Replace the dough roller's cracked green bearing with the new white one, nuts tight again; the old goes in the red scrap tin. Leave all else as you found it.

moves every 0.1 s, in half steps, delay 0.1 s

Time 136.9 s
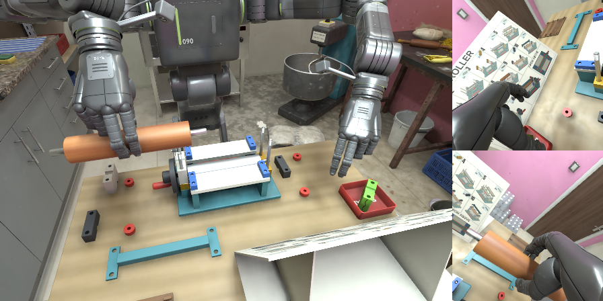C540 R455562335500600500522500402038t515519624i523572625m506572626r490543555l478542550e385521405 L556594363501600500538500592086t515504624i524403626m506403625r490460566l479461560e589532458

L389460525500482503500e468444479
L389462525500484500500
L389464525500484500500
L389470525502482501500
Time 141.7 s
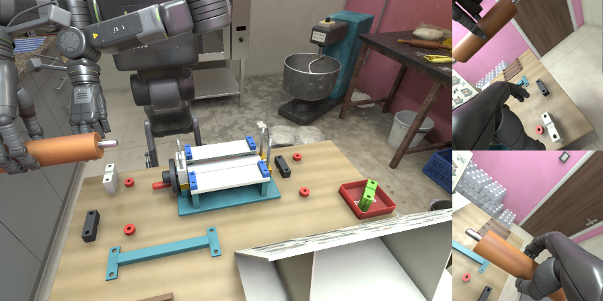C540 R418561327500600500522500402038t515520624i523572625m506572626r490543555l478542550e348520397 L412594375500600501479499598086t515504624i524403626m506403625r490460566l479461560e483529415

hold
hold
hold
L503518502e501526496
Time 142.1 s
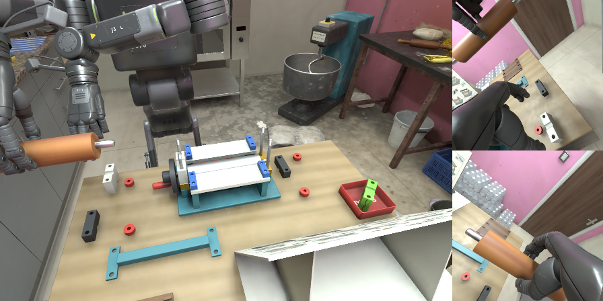C540 R418561327500600500522500402038t515520624i523572625m506572626r490543555l478542550e348520397 L411594375500600500479500598086t515504624i524403626m506403625r490460566l479461560e483528415

L502542501e499554492
L503564502e503578492
L503572502e504588495
L505560504e503580500
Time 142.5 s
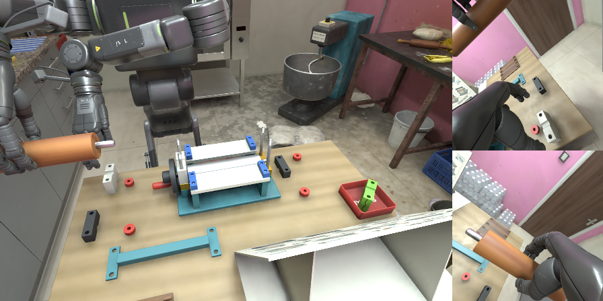C540 R417561327500600500522500402038t515520624i523572625m506572626r490543555l478542550e348521397 L411602374500600501479499598086t515504624i524403626m506403625r490460566l479461560e484538414

L502540504e500558503
L502522504e496534502
hold
hold
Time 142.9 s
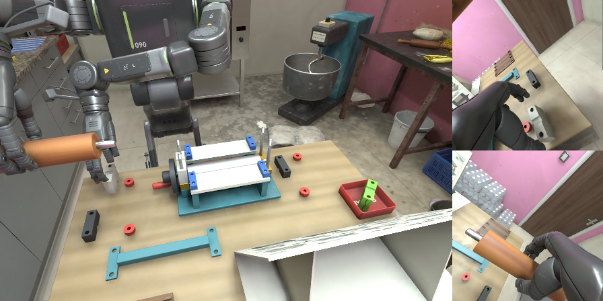C540 R418561327500600500522500402038t515520624i523572625m506572626r490543555l478542550e348520397 L412612374500600501479499598086t515504624i524403626m506403625r490460566l479461560e484551414

hold
L506508505
L511518506500498500500e508528503
L511524506e508546506
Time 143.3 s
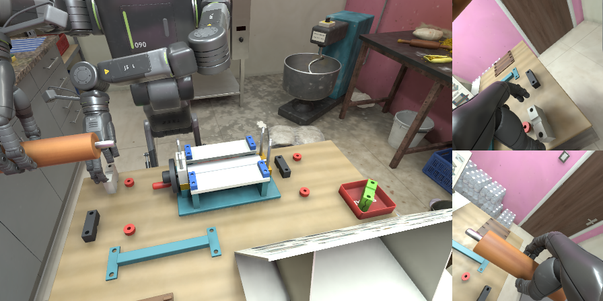C540 R417561327500600500522500402038t515520624i523572625m506572626r490543555l478542550e348520397 L412613375500600500479500598086t515504624i524403626m506403625r490460566l479461560e485552414

L506526505e502546507
L502524504e500538507
L500520503e500530507
L502510501
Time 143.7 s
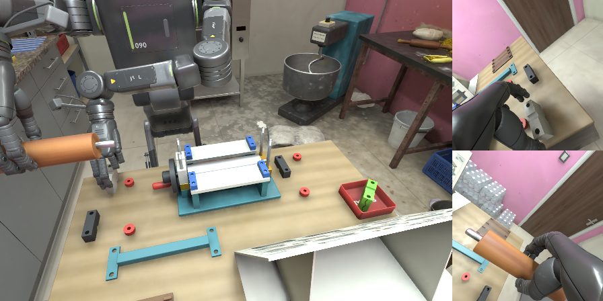C540 R418561327500600500522500402038t515520624i523572625m506572626r490543555l478542550e348520397 L413619375500600501478499598086t515504624i524403626m506403625r490460566l479461560e486561416

hold
hold
hold
Lt500495500i500505500m500505500
Lt500489500i500510500m500511500
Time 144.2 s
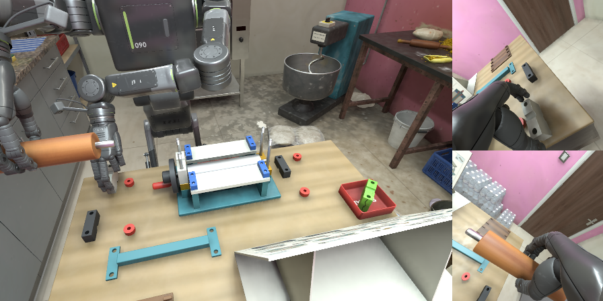C540 R417561327500600500522500402038t515520624i523572625m506572626r490543555l478542550e348520397 L413621375500600501478499598086t515504624i524403626m506403625r490460566l479461560e486563416

Lt500489500i500511500m500512500
Lt500498500i500500499m500501500
Lt500492500i500501500m500502499r500499499l500500499
Lt501484500i499505500m500506499r500500497l500500497
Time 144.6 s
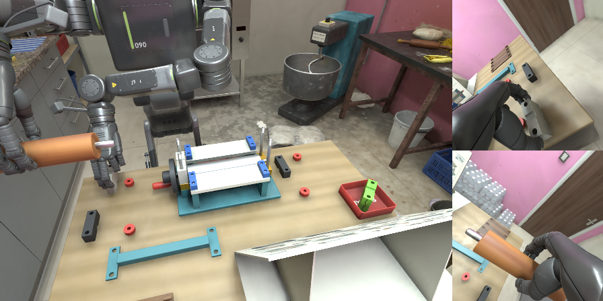C540 R417561327500600500522500402038t515520624i523572625m506572626r490543555l478542550e348520397 L413621375500600501478499598071t515496624i524410625m506411626r490460566l479461560e486563416

Lt501480499i499509501m500509499l501500497
Lt501482499m500510499r500500497
Lt501480499i500512500m500513499r500500497l501499498
Ll501500498
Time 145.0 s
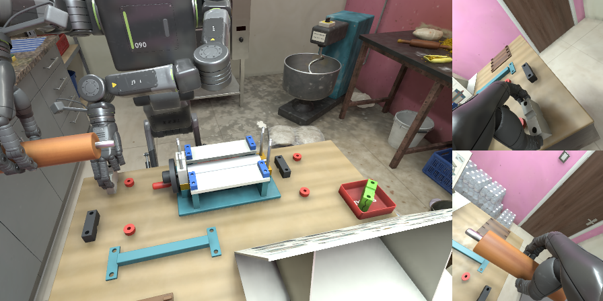C540 R417561327500600500522500402038t515520624i523572625m506572626r490543555l478542550e348520397 L413621375500600501478499598067t515493625i523411626m506411625r490460562l479461556e486563416

L502486504r500500497l500500498
L503464502t501479498m499511498l500500498e503498500
L512436501i499510500r500499497l500500498e512484497
L524414501e523462492
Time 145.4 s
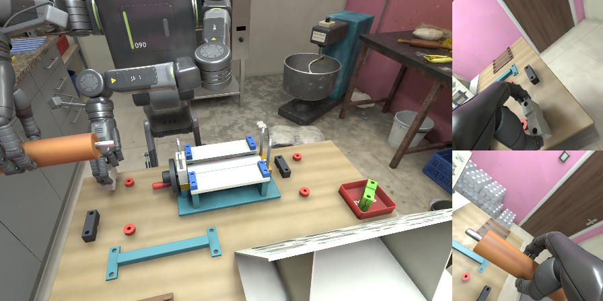C540 R417561327500600500522500402038t515520624i523572625m506572626r490543555l478542550e348520397 L413616375500600501478499598067t515494625i524412626m506412625r491460559l479460554e486562416

L543400500m500510499l500499498e540450493
L560404500e555444496
L576410499r499499499e569440502
L586418499e576448509
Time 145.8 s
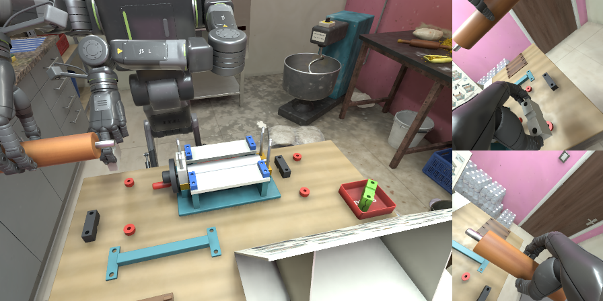C540 R418561327500600500522500402038t515520624i523572625m506572626r490543555l478542550e348520397 L424596374500600500478500598067t515494625i524412626m506412625r491459557l479459552e495553415

L592428497t500479499r499499499l500499499
L598434496
L600444497500502500500
L602446497r500499500
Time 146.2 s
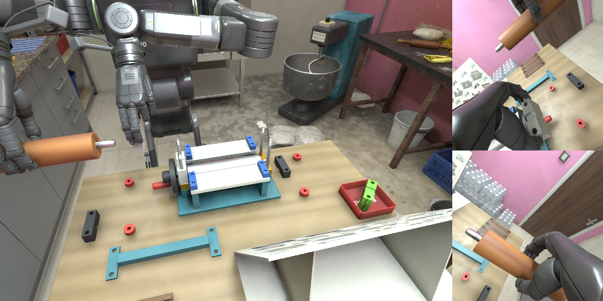C540 R418561327500600500522500402038t515520624i523572625m506572626r490543555l478542550e348520397 L444581373500600500479500598067t515494625i524412626m506412625r490458556l478459551e513544419

L607454497e583478542
L612462497
L610474497
L604488498
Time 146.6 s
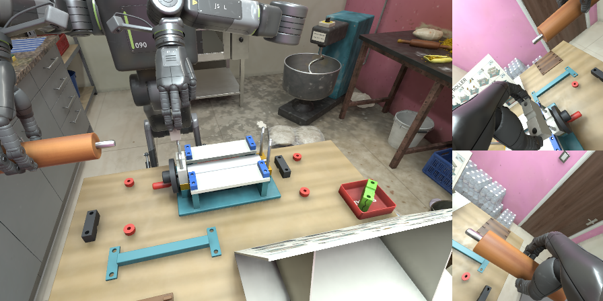C540 R418561327500600500522500402038t515520624i523572625m506572626r490543555l478542550e347520397 L467572372500600500479500598067t515494625i524412626m506412625r490457556l478458551e531540428

Rt502525494i500486497m499485495 L583506500
L550520500
L523520500
L506510502
